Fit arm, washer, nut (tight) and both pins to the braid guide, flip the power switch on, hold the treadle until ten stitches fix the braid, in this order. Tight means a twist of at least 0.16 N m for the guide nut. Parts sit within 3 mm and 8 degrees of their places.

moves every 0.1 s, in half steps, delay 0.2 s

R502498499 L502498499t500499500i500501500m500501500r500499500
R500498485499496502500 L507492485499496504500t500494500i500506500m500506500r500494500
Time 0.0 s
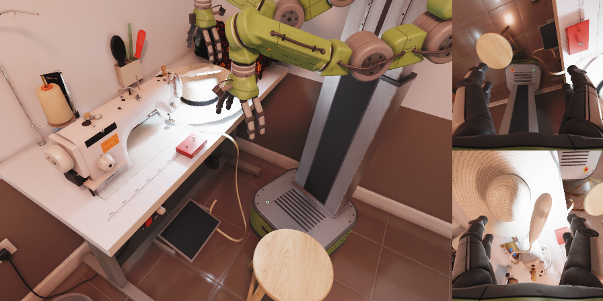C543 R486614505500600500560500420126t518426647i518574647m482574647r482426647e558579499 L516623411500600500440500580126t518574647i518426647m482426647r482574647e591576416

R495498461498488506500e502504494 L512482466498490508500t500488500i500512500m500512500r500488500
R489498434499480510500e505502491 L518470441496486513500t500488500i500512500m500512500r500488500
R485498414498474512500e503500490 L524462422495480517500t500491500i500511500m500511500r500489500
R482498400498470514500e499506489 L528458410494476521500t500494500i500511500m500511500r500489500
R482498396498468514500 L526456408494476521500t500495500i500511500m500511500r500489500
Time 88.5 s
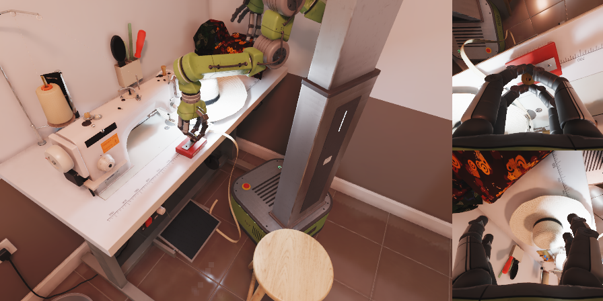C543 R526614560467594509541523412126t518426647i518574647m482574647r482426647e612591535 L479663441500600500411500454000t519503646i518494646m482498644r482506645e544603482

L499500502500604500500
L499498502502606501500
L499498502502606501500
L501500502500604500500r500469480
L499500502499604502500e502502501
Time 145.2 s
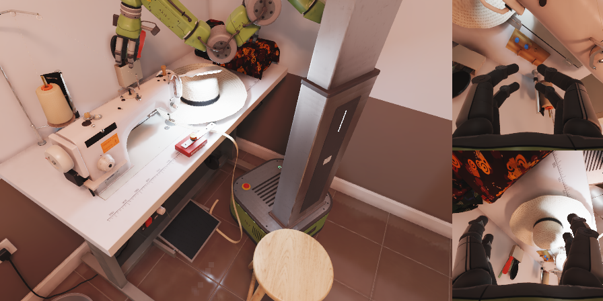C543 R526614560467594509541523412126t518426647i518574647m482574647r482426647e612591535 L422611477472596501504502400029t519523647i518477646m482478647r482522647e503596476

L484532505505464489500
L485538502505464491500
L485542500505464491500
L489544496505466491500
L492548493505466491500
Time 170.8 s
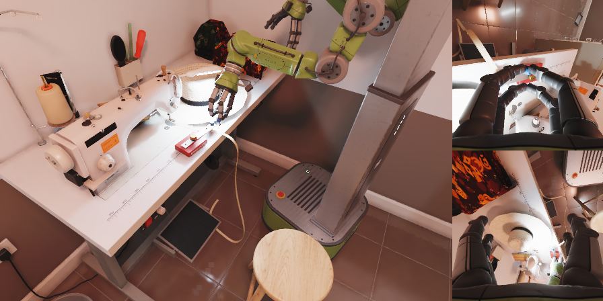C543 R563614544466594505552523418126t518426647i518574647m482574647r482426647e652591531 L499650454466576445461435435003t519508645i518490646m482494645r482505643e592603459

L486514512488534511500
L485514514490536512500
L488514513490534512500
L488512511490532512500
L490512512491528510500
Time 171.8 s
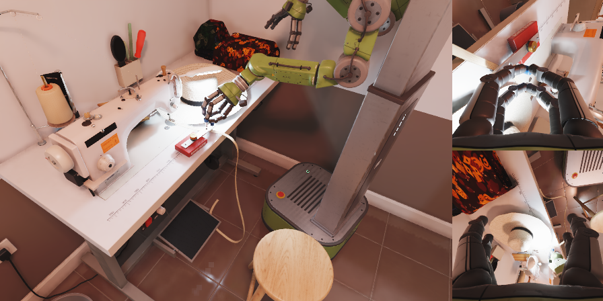C543 R563614544466594505552523418126t518426647i518574647m482574647r482426647e652591531 L491656461428558463448419474003t519508645i518490646m482494645r482505643e604602453

hold
L500504500
L502508499
L502512499
L502512499
L500512500
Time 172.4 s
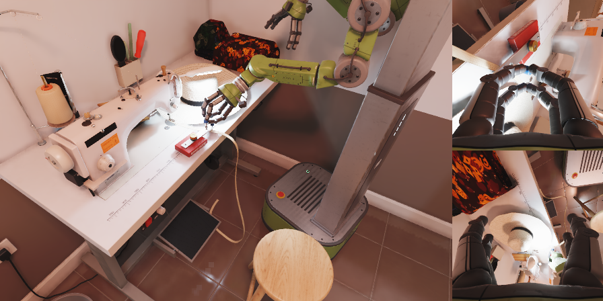C543 R563614544466594505552523418126t518426647i518574647m482574647r482426647e652591531 L490657461428558463448419475003t519508645i518490646m482494645r482505643e604602453

L502512501
L502512501
L502510501
hold
hold
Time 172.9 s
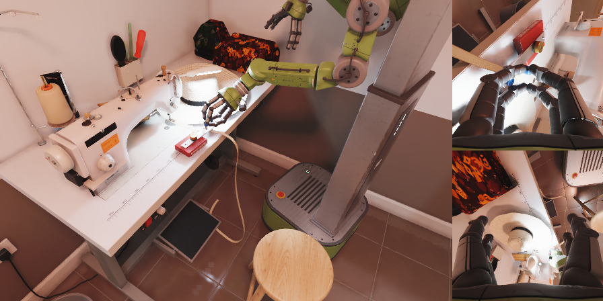C543 R563614544466594505552523418126t518426647i518574647m482574647r482426647e652591531 L491661461428558463448419475003t519509646i518490646m482494645r482505643e603603453

L501500498
hold
hold
Lt499500500i500497500m500501500r500499500
Lt500501500m500501500r500499500
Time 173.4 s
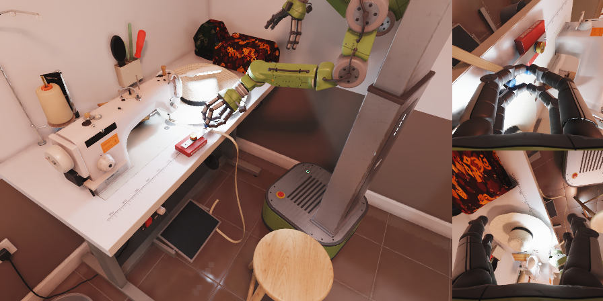C543 R563614544466594505552523418126t518426647i518574647m482574647r482426647e652591531 L491662461428558463448419474003t519509646i518490646m482494645r482505643e603603453

Lt501500500m500501500r500499500
Li500497499m500501499r500499499
Lt500499500i500497500
hold
hold
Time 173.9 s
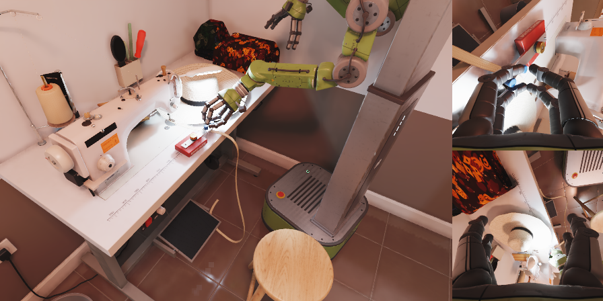C543 R563614544466594505552523418126t518426647i518574647m482574647r482426647e652591531 L491662461428558463448419474006t519509646i518487646m482492646r482506644e603603453

Lr500499500
hold
hold
L507480504t500510501i500498501m500490501r500512503
L511462505t500515501i500492501m500485501r500517502
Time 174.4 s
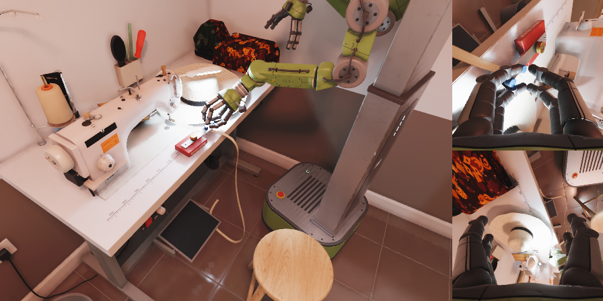C543 R563614544466594505552523418126t518426647i518574647m482574647r482426647e652591531 L491662461428558463448419474008t519508646i518484646m482492645r482506644e603603453

L511452504501500498500t500519501i500487501m500480501r500522502
L506446500503498497500t500518501i500483501m500480501r500521501
L496432493511496493500t500518500i500482500m500480500r500520500
L486418485517496486500t500518500i500481500m500481500r500519500
L481408480520496481500t500519500i500481500m500481500r500519500
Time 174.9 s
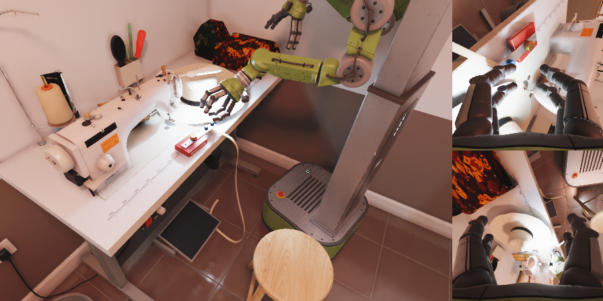C543 R563614544466594505552523418126t518426647i518574647m482574647r482426647e652591531 L492650461429560464446420472043t519530647i518471647m482471647r482529647e605601451

L479404479523494480500t500518500i500481500m500481500r500519500
L478404476523494480500t500519500i500481500m500481500r500519500
L478404476522494482500t500514499i500485499m500485499r500515499
L478404476522492482500t500509499
L478404476521492479500m500496500r500504500
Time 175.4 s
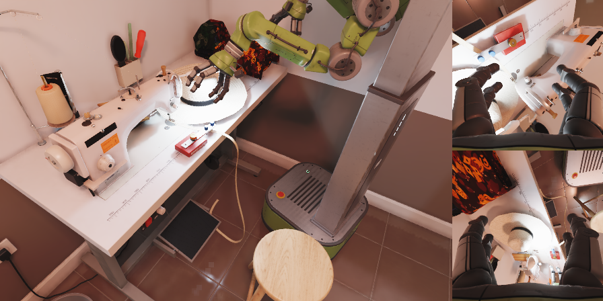C543 R563614544466594505552523418126t518426647i518574647m482574647r482426647e652591531 L487626456442578475436438455100t519559647i518442647m482443647r482557647e598600459

L477412478520494481500r500502500
L481424481517496484500
L488444486512496487500
L495462490509496492500t500499500
L499480496
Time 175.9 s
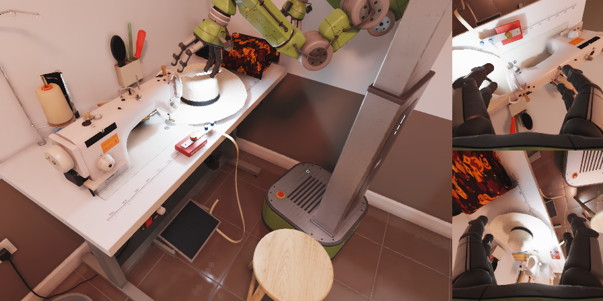C543 R563614544466594505552523418126t518426647i518574647m482574647r482426647e652591531 L482603451456589488430458442112t519565646i518436646m482436647r482564647e574593462

L502494501501500498500
hold
hold
hold
B506505497
B516513492
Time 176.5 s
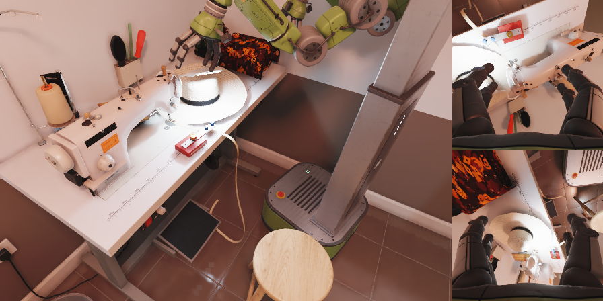C543 R563614544466594505552523418126t518426647i518574647m482574647r482426647e652591531 L481600451459591490430462440111t519564646i518436646m482436647r482564647e568589461

L498502499 B528523486
B537530481
B543535478
B546537476
B545537477
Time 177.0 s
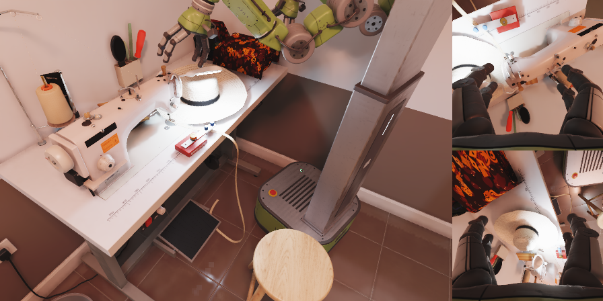C543 R554613548466594507549524416126t518426647i518574647m482574647r482426647e640591532 L469599458458590492428461443111t519564646i518436646m482436647r482564647e554589466

B541534479
B534528483
B524519487
B513510493
hold
